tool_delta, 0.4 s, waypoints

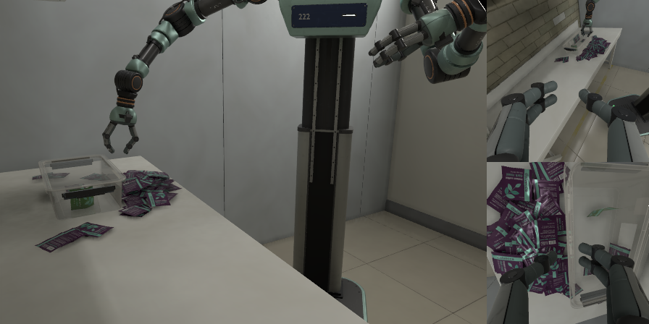R -431 302 1305, -19 98 -11, -84 -22 -50, 32, tips 0 -25 145, 12 24 147, -12 24 147. L 291 -2 849, -83 51 23, 42 28 87, 32, tips 0 25 145, 12 -24 146, -12 -24 147. Camera 477, 0 26 97, 100 0 0

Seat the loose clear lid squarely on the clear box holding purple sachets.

R547497464519500500501t500500500i500500500m500500500 L500500500500500500499t500500500i500499500m500500499
